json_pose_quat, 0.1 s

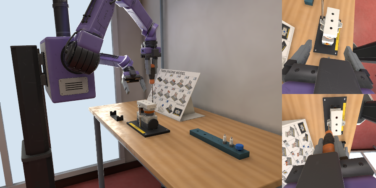R 464 -20 296, 0 0 -100, -99 -13 0, 29. L 430 102 186, -1 -71 -71, -100 2 0, 94. Base. Camera -107 -1070 416, 43 88 -19, 90 -44 -4
{"right": {"position": [0.464, -0.020, 0.296], "rotation": [0.002, -0.752, 0.659, -0.001], "gripper": 0.029}, "left": {"position": [0.430, 0.102, 0.186], "rotation": [0.273, 0.648, -0.659, 0.268], "gripper": 0.094}, "base": [0.000, 0.000, 0.000]}

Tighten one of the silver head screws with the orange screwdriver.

{"right": {"position": [0.463, -0.020, 0.299], "rotation": [0.002, -0.895, 0.446, 0.000], "gripper": 0.001}, "left": {"position": [0.429, 0.101, 0.186]}}
